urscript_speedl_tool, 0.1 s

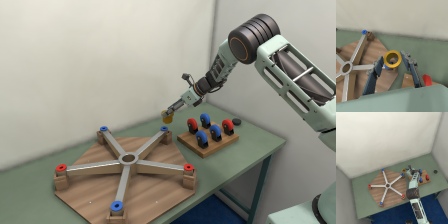R 11 471 930, -66 69 30, 41 0 91, 59. Base. Camera 647, 1 46 89, 100 -1 0

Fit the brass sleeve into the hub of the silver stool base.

speedl(in_tool([0.039, -0.235, 0.034, 0.00, 0.00, 0.00]), a=5)
rq_move(163)
set_base([0.000, 0.000, 0.00])
